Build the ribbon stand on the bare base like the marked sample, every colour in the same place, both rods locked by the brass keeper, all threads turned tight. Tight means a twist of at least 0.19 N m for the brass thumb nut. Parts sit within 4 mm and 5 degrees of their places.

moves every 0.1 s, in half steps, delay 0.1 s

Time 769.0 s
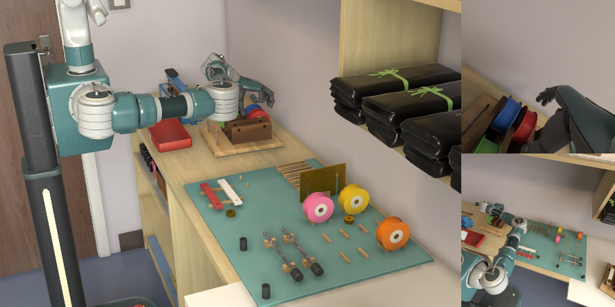C525 R515681717521598504594479525083t515498624i524596625m506596625r490539564l478539557e486639626

R540496399e534494403
R541496397500498500500r500501501l500500502e527502399
R540494399r500501501l500500501e519502395
R539496401e512500396
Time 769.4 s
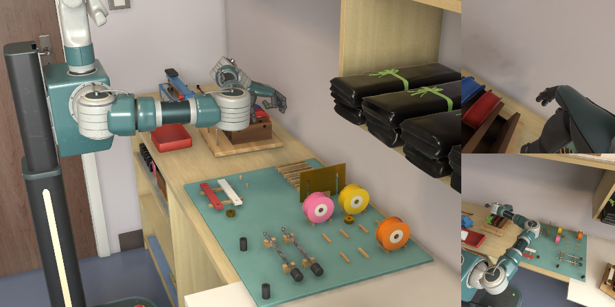C525 R524679695521598504594479526083t515498624i524596625m506596625r490540566l479539559e493638606

R541494402500498500500e506494400
R541494402
R539494401499498502500
R539496401
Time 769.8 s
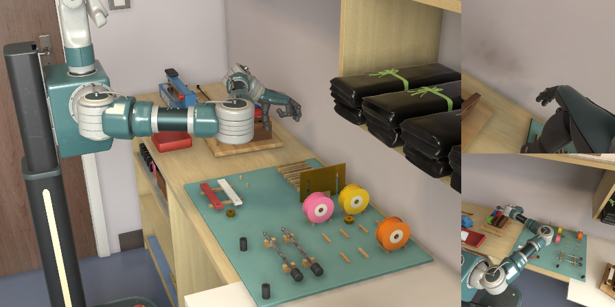C525 R534678673521598505594479528083t515498624i524596625m506596625r490540566l479539559e494637583

R541496402e481496405
R539496401500498500500e476490410
R541492402
R539494401
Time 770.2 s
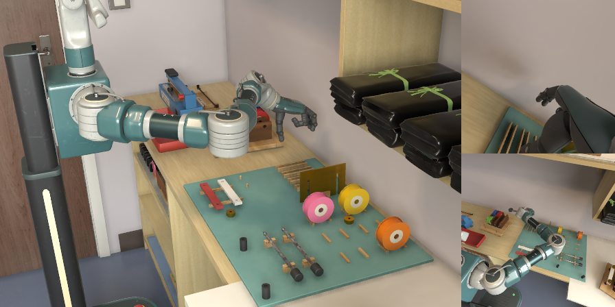C525 R543678651520598505593479529083t515498624i524596625m506596625r490540566l479539559e490636563

R541494402500498500500
R541496402e465494433
R539494401e463490436
R539494401500498500500e461494440
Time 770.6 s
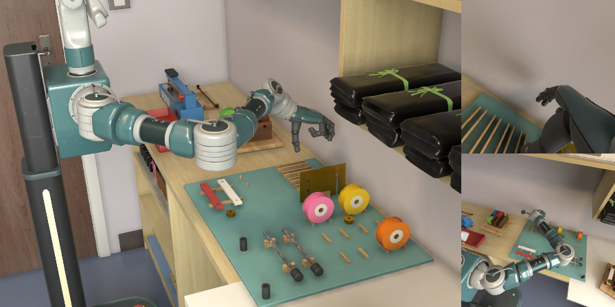C525 R552676629520598505593479530083t515498624i524596625m506596625r490540566l479539559e483636546

R541496402e465500451
R541494402e466496456
R541494402500498500500
R541494402
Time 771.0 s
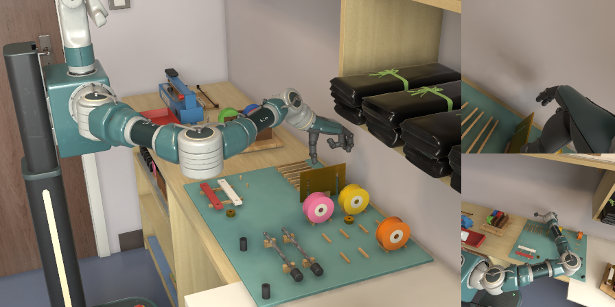C525 R562676607520598506593480531083t515498624i524596625m506596625r490540566l479539559e475634535

R540500404
R535514413501498498500
R523540438
R511558465
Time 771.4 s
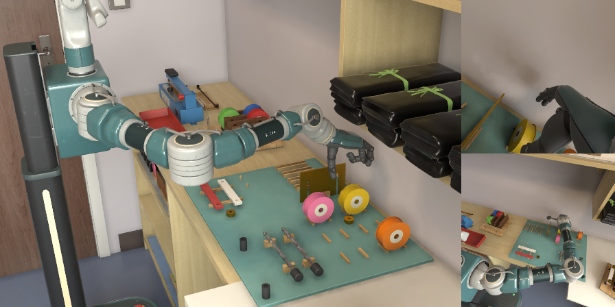C525 R570678587520598507592479532083t515498624i524596625m506596625r490540566l479539559e470635529

R505556487
R499542497e504508504
R496520503e504502504
R496504503e502500501
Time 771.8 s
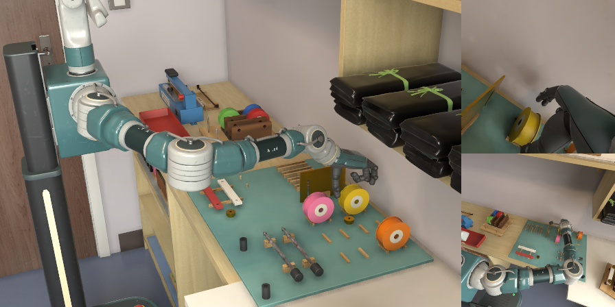C525 R572689584520598506592479532083t515498624i524596625m506596625r490540566l479539559e470638529

hold
hold
hold
R496516503
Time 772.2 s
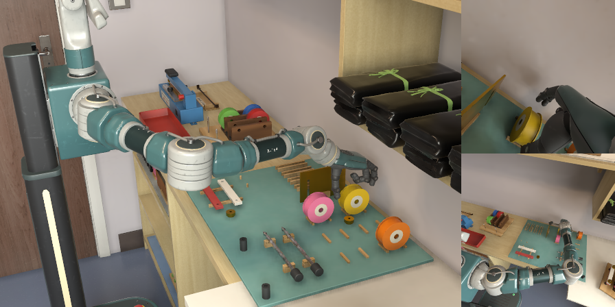C525 R572689584520598507592479532083t515498624i524596625m506596625r490540566l479539559e470638529

R496534503
R496538503
R496528503
R496514503
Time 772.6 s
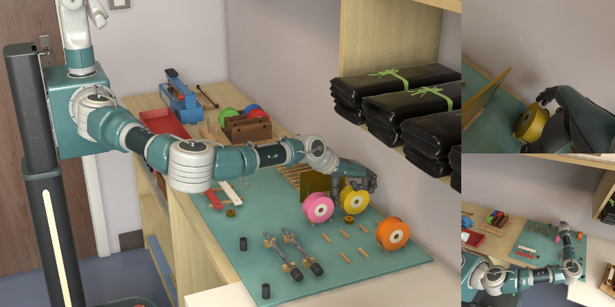C525 R571695584520598506592479532083t515498624i524596625m506596625r490540566l479539559e470639529

R497502501500500500500
R497498501
Rt500503500i500497500m500497500
Rt500505500i500495500m500495500
Rt500505500i500495500m500495500
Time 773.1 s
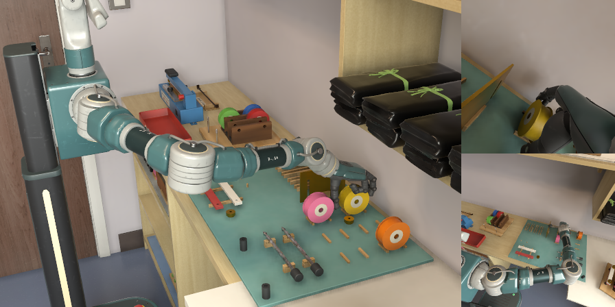C525 R571697584520598507592479532082t515498624i524595625m506595625r490540566l479539559e470640529

Rt500505500i500495500m500495500
Rt500505500i500501500m500501500
Rt500501500i500499500m500499500
Rt500504500i499496500m500497499r500500499
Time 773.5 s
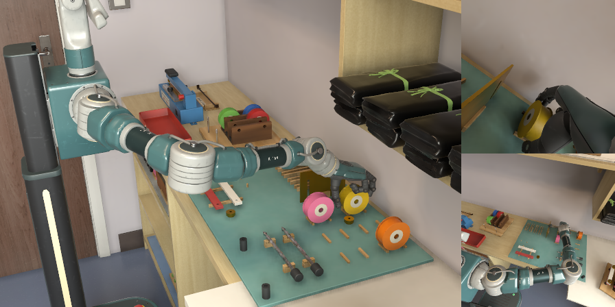C525 R571697584520598507592479532073t515504624i524592625m506592625r490540566l479539559e470640529

Rt500508501i499493501m500494500r500500497l500501498
Rt500511501i499492501m500493500l501500497
Rt500511500r500500497l501501497
Rt500511500r500500497l501501498
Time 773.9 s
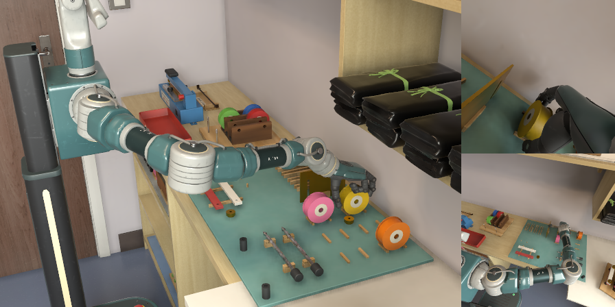C525 R571697584520598507592479532071t515505625i524591626m506591625r490540564l479540558e470640529

Ri500493500r500500497l501500498
Rr500500497l500500498
R496496503r500500497l500500498
R497480501
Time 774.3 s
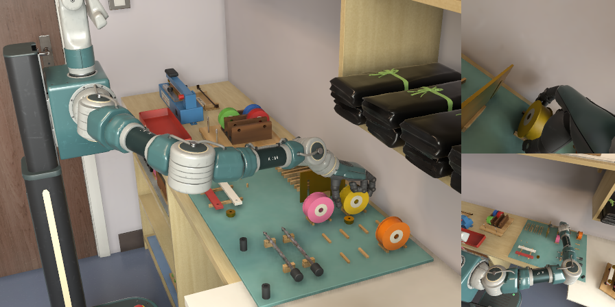C525 R571697584520598507592479532071t515505625i524591625m506591625r490540560l479540554e470640529

R497458501r500501498l500501498
R497432501
R498416504
R496410507r500501498l500501499
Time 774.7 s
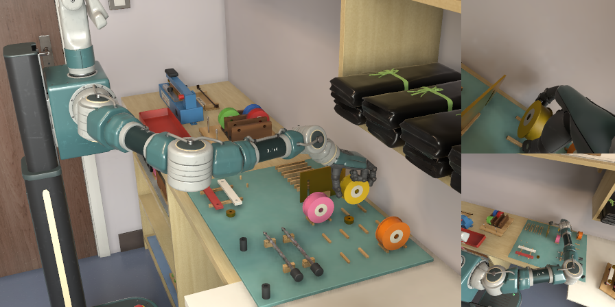C525 R571686584520598507592479532071t515505625i524590625m506591625r490541558l478541552e470638528

R490416515
R474436538501500498500e503480499
R458458566500502496500t501511500r499502499e502484501
R447480583501502494500e504492504
